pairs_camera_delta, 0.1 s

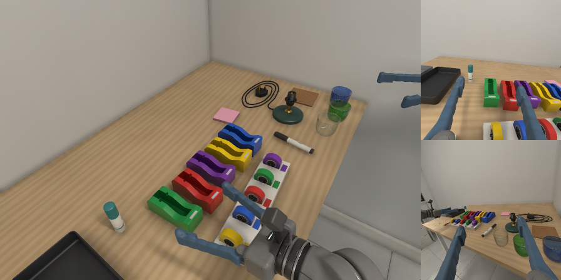R 516 -144 709, -99 5 10, 5 -65 76, 124. L -7 140 494, -76 -23 61, 63 -50 60, 124. Camera 562, -3 -75 -66

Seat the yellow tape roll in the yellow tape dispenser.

R: position x=+0 y=+0 z=+0 | L: position x=+1 y=+0 z=+1 rotation rx=-0.7 ry=+0.6 rz=-1.4 grip=-40
